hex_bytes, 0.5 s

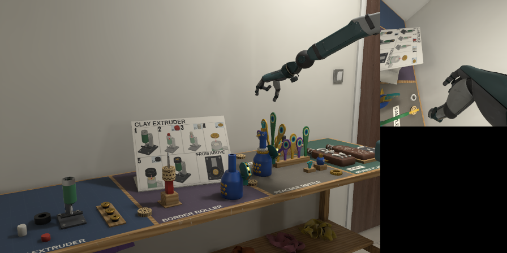R 338 176 1598, -14 91 38, -87 -30 38, 45, tips 15 6 124, 15 88 126, 6 44 74. Base. Camera 1328, 0 19 98, 100 2 0

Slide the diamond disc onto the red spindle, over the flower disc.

80080080080080080087780080080080080080080080080080D7FF419
